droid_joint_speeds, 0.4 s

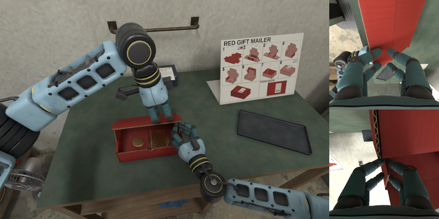R joints 10 49 -65 125 -63 -55 11, 461 -110 120, 98 22 -4, -22 97 6, 0, tips 19 -6 130, 19 7 131, -19 8 131, -19 -5 130. L joints 77 13 -65 95 81 -99 -103, 436 -50 231, 1 -24 -97, 100 -1 1, 10, tips 18 14 131, 19 -13 131, -19 -14 131, -19 14 131. Torso joints 656. Base. Camera 131 -12 594, 66 -9 -75, -14 -99 0

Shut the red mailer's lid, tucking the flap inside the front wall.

[0.00, 0.00, 0.00, -0.01, -0.01, 0.00, 0.01, 1.00, 0.000, 0.000, 0.000, 0.000, 0.000, 0.000, 0.000, -0.002, -0.002, 0.000, -0.002, 0.002, -0.09, 0.13, -0.19, 0.39, -0.26, 0.17, 0.20, 0.89, 0.000, 0.000, 0.000, 0.000, -0.003, 0.002, 0.000, 0.000, 0.000, 0.000, 0.000, 0.000, 0.003, 0.000, 0.000, 0.000]
